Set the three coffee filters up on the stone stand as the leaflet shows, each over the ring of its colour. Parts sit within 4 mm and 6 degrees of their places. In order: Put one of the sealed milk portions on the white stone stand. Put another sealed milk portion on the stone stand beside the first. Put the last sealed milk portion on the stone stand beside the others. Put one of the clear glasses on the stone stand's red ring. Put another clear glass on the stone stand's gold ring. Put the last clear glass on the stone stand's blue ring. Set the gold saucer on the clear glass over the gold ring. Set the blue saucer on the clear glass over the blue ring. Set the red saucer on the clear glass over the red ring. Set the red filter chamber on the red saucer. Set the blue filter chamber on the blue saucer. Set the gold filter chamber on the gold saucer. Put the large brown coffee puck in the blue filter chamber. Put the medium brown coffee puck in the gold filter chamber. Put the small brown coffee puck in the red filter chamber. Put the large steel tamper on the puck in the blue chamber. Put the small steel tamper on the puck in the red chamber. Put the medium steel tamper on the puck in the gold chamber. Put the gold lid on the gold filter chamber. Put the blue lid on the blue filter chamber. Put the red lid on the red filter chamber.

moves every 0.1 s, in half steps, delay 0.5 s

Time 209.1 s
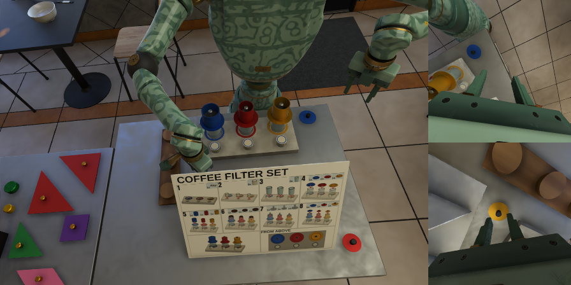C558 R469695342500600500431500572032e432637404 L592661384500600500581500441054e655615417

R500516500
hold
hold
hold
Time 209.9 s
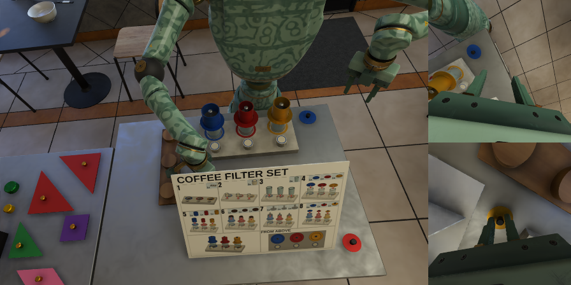C558 R471707341500600500431500572022e435643405 L592661384500600500581500441054e655615417

R500500500500500500494
R500500500500500500504
hold
hold
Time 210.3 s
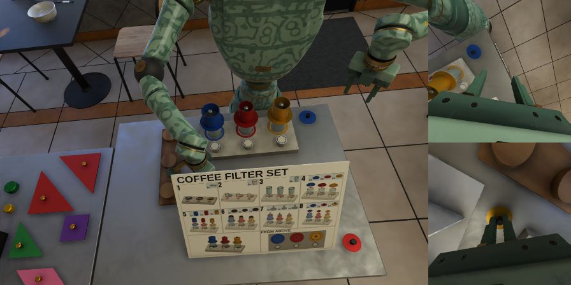C558 R471706341500600500431500572015e435643405 L592661384500600500581500441054e655615417

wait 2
R500486503
R505470504
R517448511
R534432521501500498500
R551424535504500498500
R564426542505500496500
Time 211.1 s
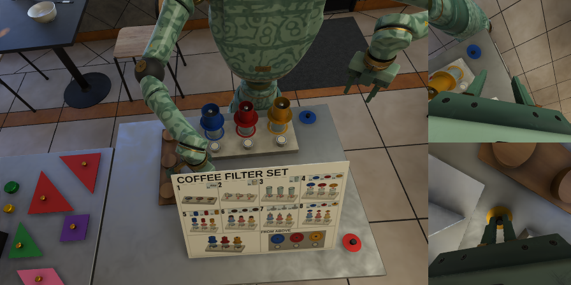C558 R471706341500600500431500572015e435643404 L592661384500600500581500441054e655615417

R570430547505500496500
R574430548505500496500
R576430549505500496500
R576430549506500495500
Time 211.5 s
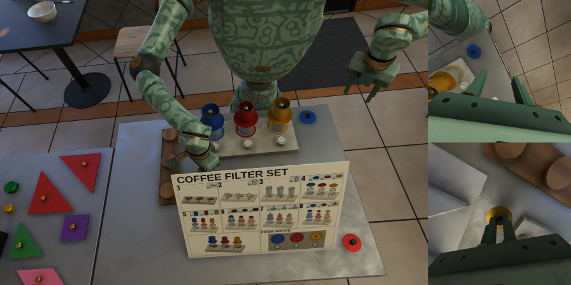C558 R475695345501600500431501572015e433639404 L592661383500600500581500441054e655615417

R575434550506500495500
R575434550505500496500
R578436550504500495500
R581438553505500494500
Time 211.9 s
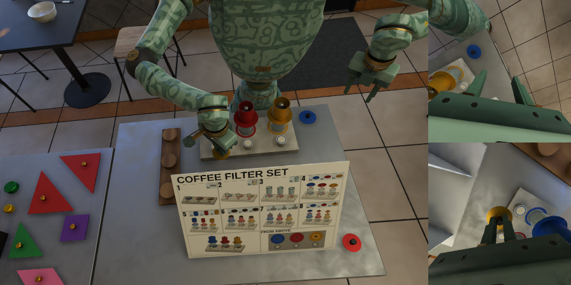C558 R490680354503600502431500572015e433632401 L592661384500600500581500441054e655615417

R585450556506500495500
R589462559506500495500
R591472558505500494500
R587478557504500495500
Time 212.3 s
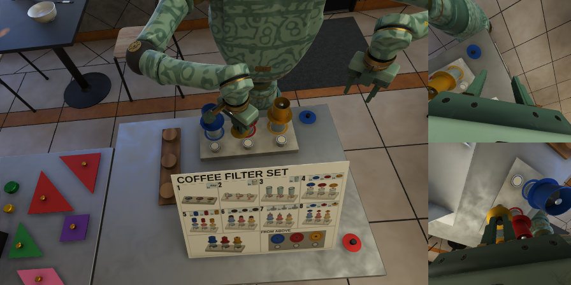C558 R505666365505600505431500572015e438622397 L592661383500600500581500441054e655615417

R573492549504500495500
R556504539
R533518523502500497500
R515524509
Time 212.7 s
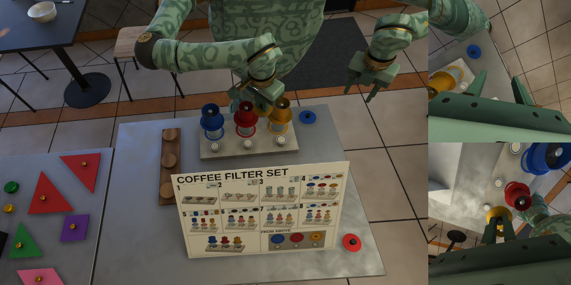C558 R523657377509599509431500572015e448614392 L592661383500600500581500441054e655615417

R505518504
R502508501
R500502500
hold
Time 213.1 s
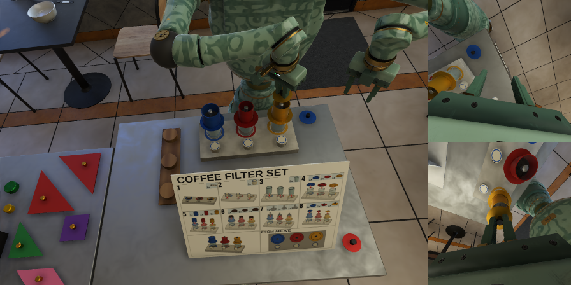C558 R537656386511599511431500572015e459611390 L592661384500600500581500441054e655615417

R499500502
hold
hold
hold
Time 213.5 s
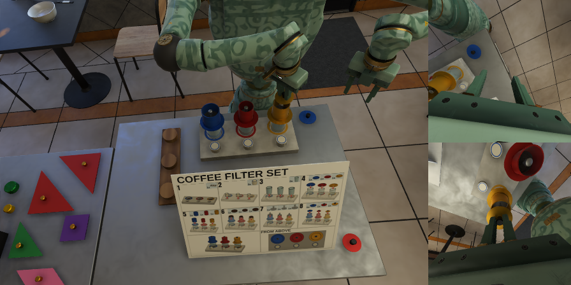C558 R538659387512599511431500572015e460614390 L592661384500600500581500441054e655615417

R498506506
R495514509
R497520508
R498522503e499524502
R499520502
R500516500
R500510500
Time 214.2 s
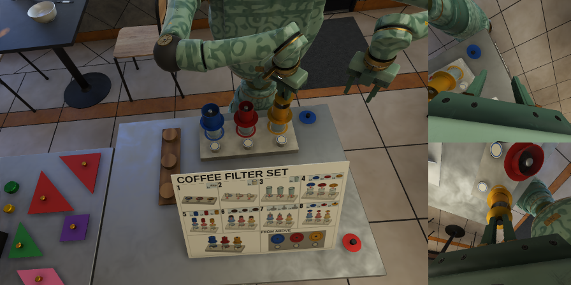C558 R538660387512599511431500572015e460615390 L592661384500600500581500441054e655615417

R499506502
R497504500
R498504499
R497504498499500502500
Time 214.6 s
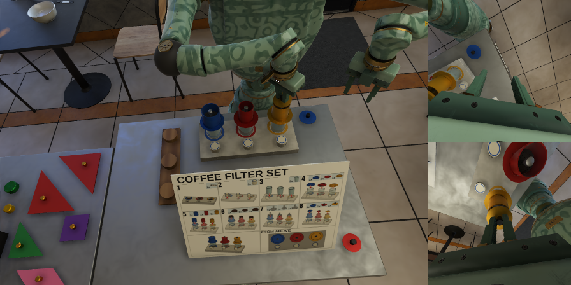C558 R538664388512599512431500572015e459619390 L592661383500600500581500441054e655615417

R498502499498500503500
R499502502492500507500
R500502503487498513500
R502502504486498515500
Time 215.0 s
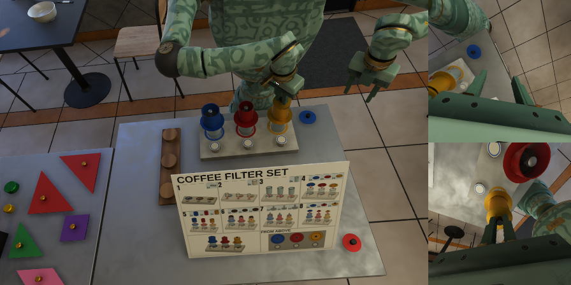C558 R537666388512599511431500572015e459620390 L592661384500600500581500441054e655615417

R503504502486500515500
hold
R500500503498500503500
hold
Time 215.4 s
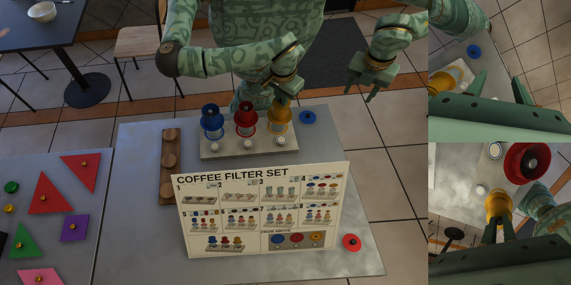C558 R537667388509599509431500572015e460620390 L592661384500600500581500441054e655615417

hold
R500500500500500500513 L492506507
R500498500 L482516514
R500486500 L466530524
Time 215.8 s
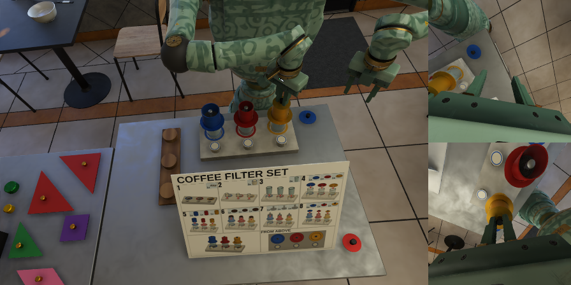C558 R538668388500600500431500572015e465615389 L592661384500600500581500441054e655615417

R497468500 L454544533500500500492e478530476
R486444495 L447556540e471540470
R473424486 L441564543500500500485
R456422476 L438568543
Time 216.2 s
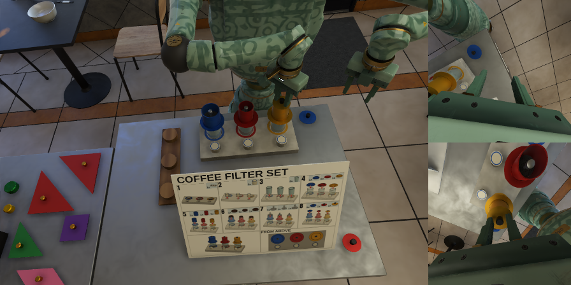C558 R538668388500600500431500572028e465615389 L591662384500600500581500441054e655616417

R445430473 L442570541499500502493
R454452477 L453570534
R471470485 L465568526
R488486493 L481552515
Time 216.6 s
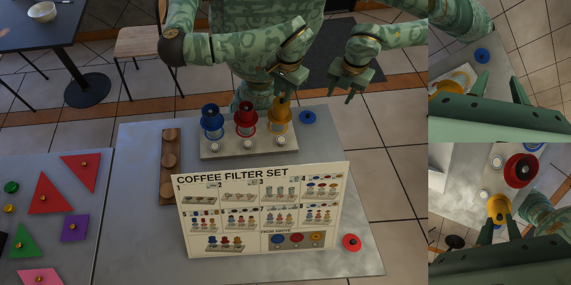C558 R536659387500600500430500572028e464611389 L581673391500600500581500441039e651621412

L492534507
R499500502 L499516502
R499500502 L500506500
L500502500
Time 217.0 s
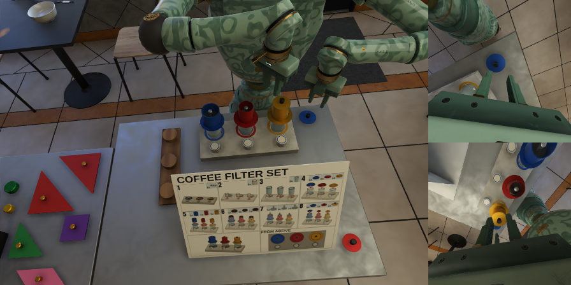C558 R526647382500600500431500572028e455601391 L570688399500600500581500441032e642632405

hold
hold
hold
hold
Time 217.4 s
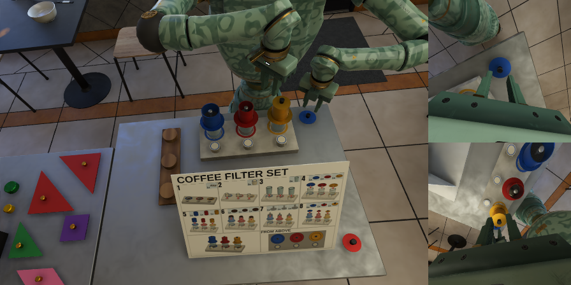C558 R525646381500600500431500572028e454600392 L568694400500600500581500441032e640638405

L500510500
L500522500
L502538501
L500546500
L500542500
L500530500500500500490e497524513
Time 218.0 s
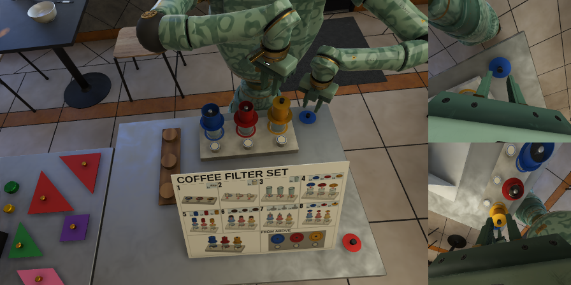C558 R525646381500600500431500572028e454600392 L568695400500600500581500441032e640638405

L499516502
L499506502
L500500500
hold
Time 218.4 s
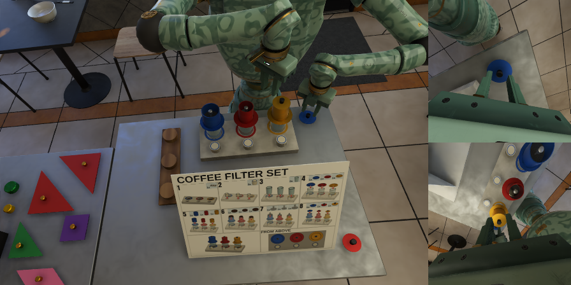C558 R525646381500600500431500572028e454600392 L568702399500600500581500441032e640642407

hold
L500498500500500500487
hold
hold
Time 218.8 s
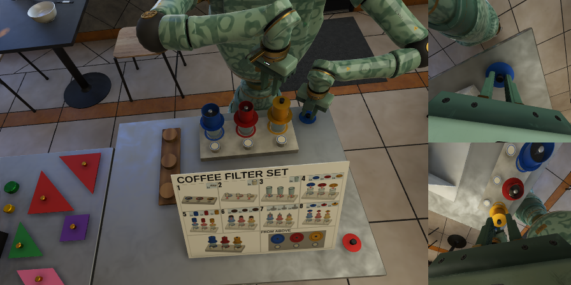C558 R525646381500600500431500572028e454600392 L568706400500600500581500441022e639646409

hold
L500500503500500500494
L500500503500500500504
hold
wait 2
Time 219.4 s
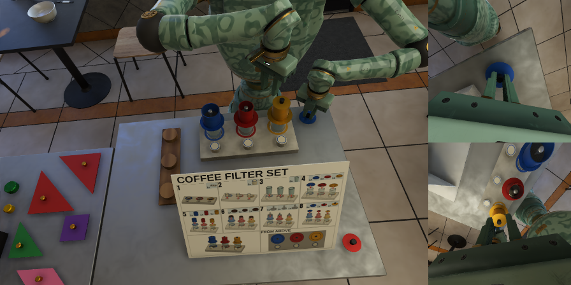C558 R525646381500600500431500572028e454600392 L568706399500600500581500441015e639645409

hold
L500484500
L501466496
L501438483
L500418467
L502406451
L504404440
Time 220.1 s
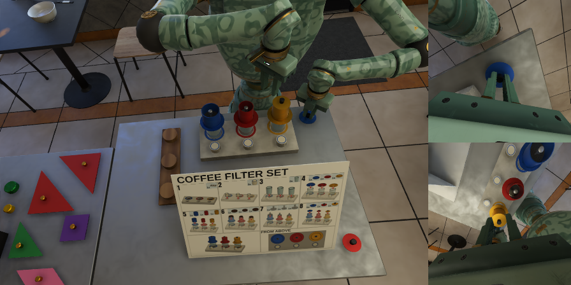C558 R525646381500600500431500572028e454600392 L568706400500600500581500441015e639646409

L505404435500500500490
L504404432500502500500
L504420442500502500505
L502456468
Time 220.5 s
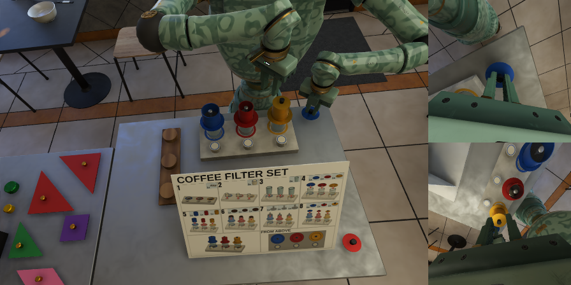C558 R525646381500600500431500572028e454600392 L568695396500600500581500441016e640638406

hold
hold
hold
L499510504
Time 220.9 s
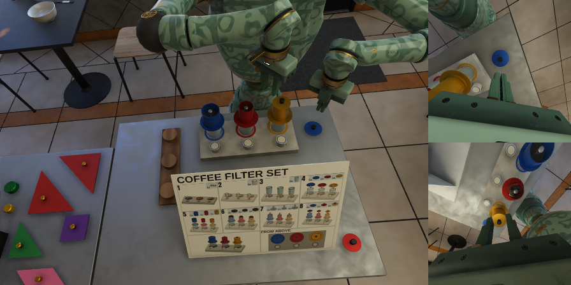C558 R525646381500600500431500572028e454600392 L569674383500600500580500441002e639624400

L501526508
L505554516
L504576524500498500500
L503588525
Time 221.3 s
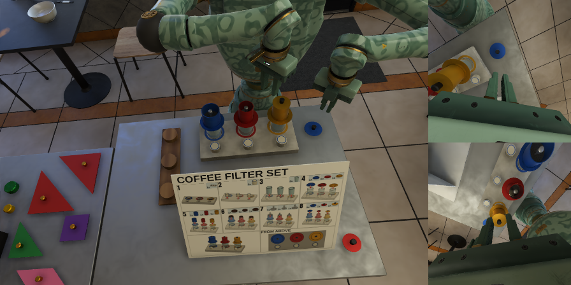C558 R525646381500600500431500572028e454600392 L570669378500600500580500440009e639620399

L503584522
L503564515
L502540507498500499507
L500520503
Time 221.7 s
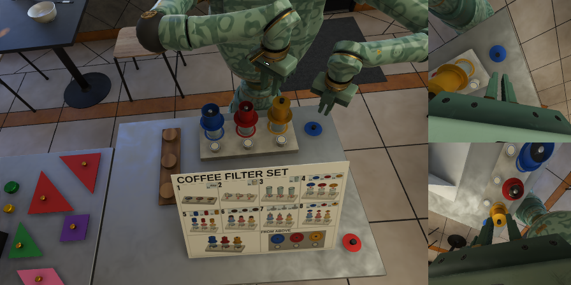C558 R525646381500600500431500572028e454600392 L570677381500600500580500440009e639624400

L499508502500500500508
hold
L500500500500500500508
hold
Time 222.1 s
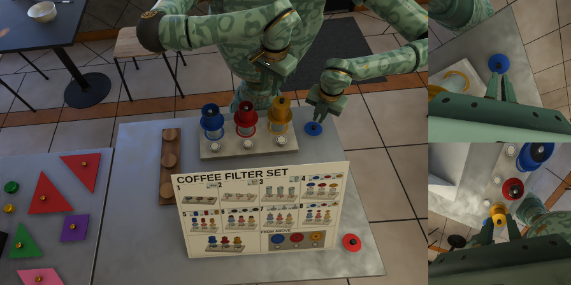C558 R525646381500600500431500572028e454600392 L571693384500600500581500441013e640634404

hold
hold
L501510506
L500522510
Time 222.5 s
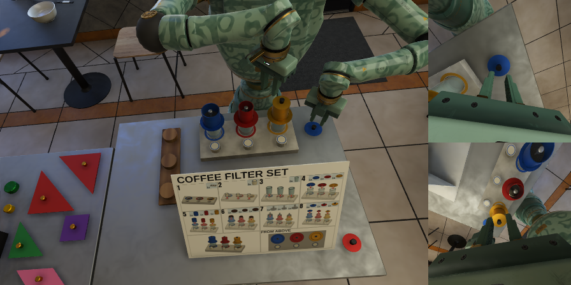C558 R525646381500600500431500572028e454600392 L571695385500600500581500441024e640636404

L500536510
L499546507
L500542503
L499530502499500502490
L499516502
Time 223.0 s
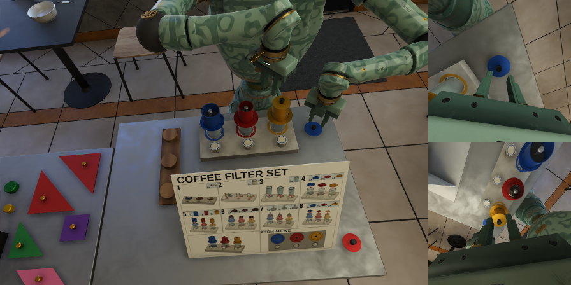C558 R525646381500600500431500572028e454600392 L571696385500600500581500441032e640636405

hold
L500500500
L500500500500500500487
hold
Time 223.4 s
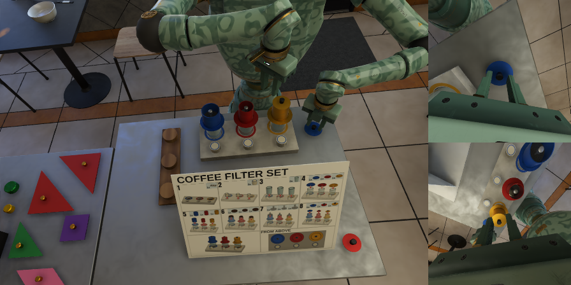C558 R525646381500600500431500572028e454600392 L571705386500600500581500441032e639641406

hold
hold
L500500500500500500494
L500500500500500500504
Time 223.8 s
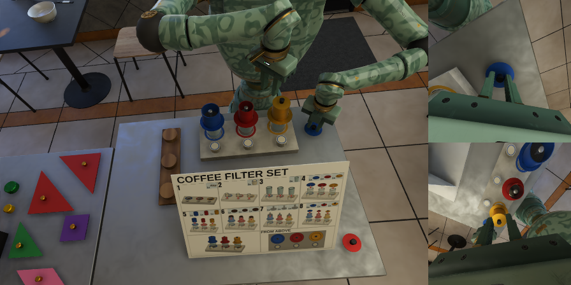C558 R525646381500600500431500572028e454600392 L571706386500600500581500441015e639643407

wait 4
L500486500
L501470498
L501444493e503476490
L499424484
L501408470
L499402462
L500400457
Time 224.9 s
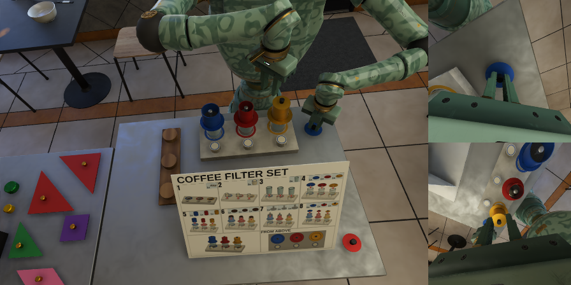C558 R525646381500600500431500572028e454600392 L571706386500600500581500441015e639642407

L499402456
L499402456500502500500
L499404456
L499408456
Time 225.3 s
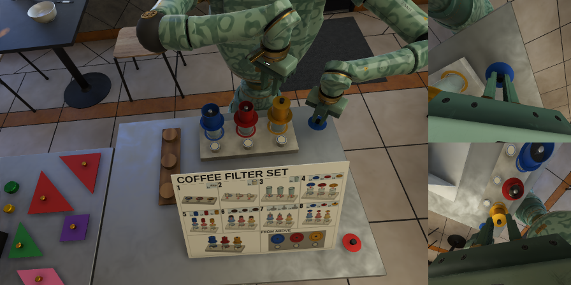C558 R525646381500600500431500572028e454600392 L571693384500600500581500441015e640634404

L501418460
L499440472e483466489
L501464483e488484493
L501484493
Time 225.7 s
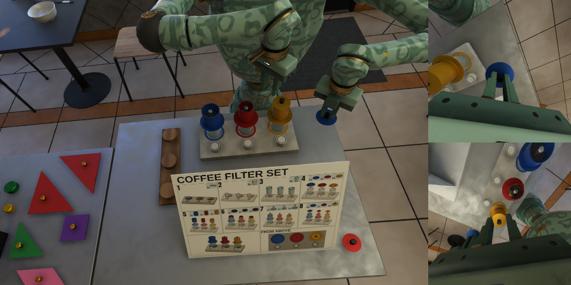C558 R525646381500600500431500572028e454600392 L571670373499600500581500441015e638621399

L500494497
hold
hold
hold
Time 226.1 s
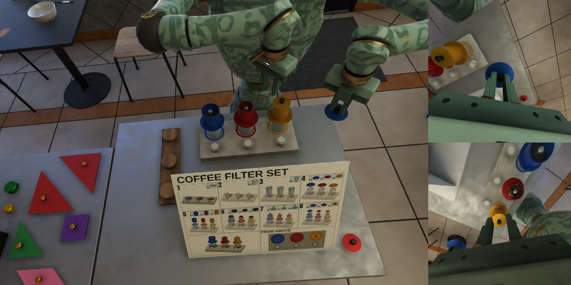C558 R525646381500600500431500572028e454600392 L571653365500600500580500440015e635610396

B499500495
B498501485
B497502474
B495503464
B494504454
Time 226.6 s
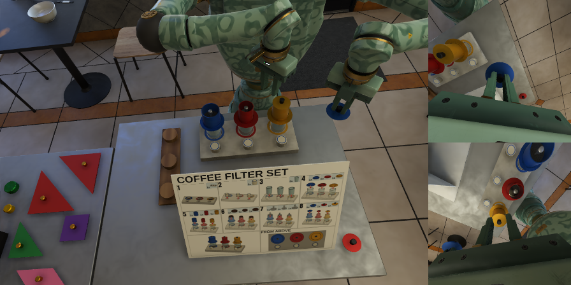C558 R525646381500600500431500572028e454600392 L571651364500600500580500440015e634610396

B493505445
B492506437
B491507430
B491507425
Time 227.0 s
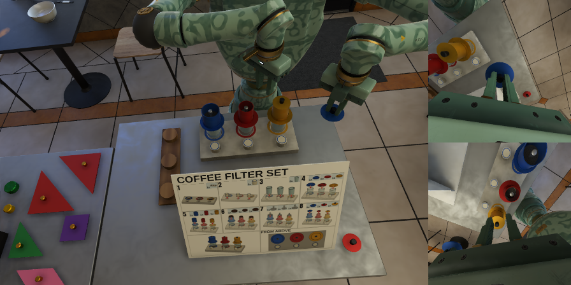C558 R521646383500600500435500576028e451600396 L565651363499600500577500436015e632610392

B490507421
B490507419
B490507418
B490507419
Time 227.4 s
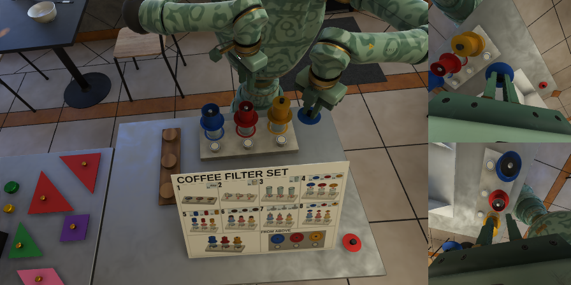C558 R507646388500600500448500585028e441600412 L548651362500600500565500424015e619610380

B490507421
B490507425
B491506430
B492506437
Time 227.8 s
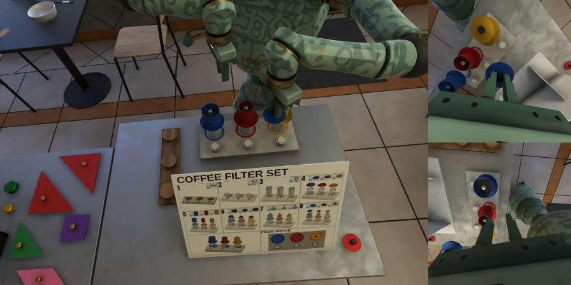C558 R491646400500600500469500595028e432600438 L524651365500600500546500411015e598610367

B493505445
B494504453
B495503463
B496502474
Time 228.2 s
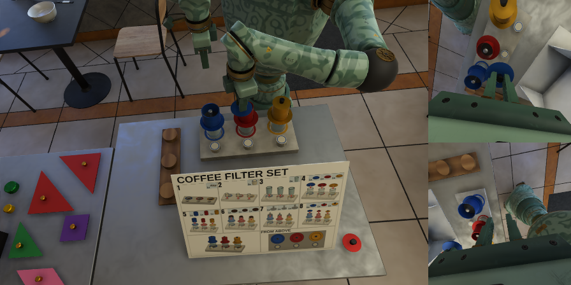C558 R478646415500600500492500600028e429600465 L502651373500600500525500403015e574610358

B498501485
hold
hold
hold
